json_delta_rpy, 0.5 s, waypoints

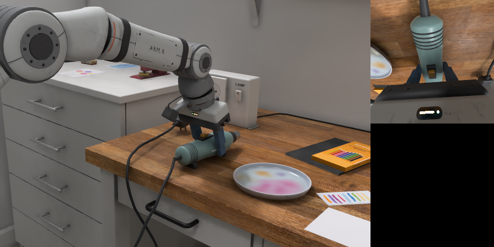R 55 814 29, 0 37 -93, -100 2 1, 52. Camera 596 67 366, -61 74 -30, 76 64 3

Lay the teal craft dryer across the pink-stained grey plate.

{"arm": {"position": {"x": 6.2, "y": -0.1, "z": 16.2}, "rotation": {"roll": -0.1, "pitch": 0.0, "yaw": -1.5}, "grip": 0.38}}
